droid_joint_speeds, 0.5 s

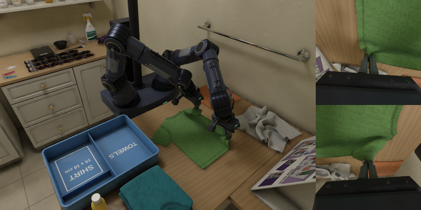R joints -17 36 14 103 2 37 116, 419 76 97, 0 51 -86, -100 -1 -1, 3. L joints -16 65 15 52 -55 83 -50, 629 74 57, 12 36 -92, -99 1 -12, 4. Torso joints 451. Base. Camera 964 -587 733, -63 48 -61, 60 80 0

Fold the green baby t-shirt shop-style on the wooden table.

[0.64, -0.09, 0.31, 0.23, 0.20, -0.10, -0.52, 1.00, -0.22, 0.20, -0.14, -0.16, -0.15, 0.15, 0.10, 0.94, -0.002, 0.000, 0.000, 0.000]
